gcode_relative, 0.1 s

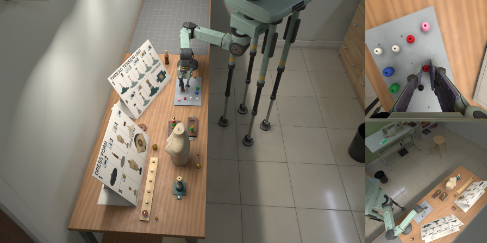R 655 -60 30, 14 7 -99, 46 -89 0, 16. Base. Camera 1595 1052 1360, -42 -51 -75, -76 66 -2

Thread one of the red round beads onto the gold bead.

G91 G1 X0.3 Y1.1 Z7.8 A0.1 B-0.2 C0.0 S11.4
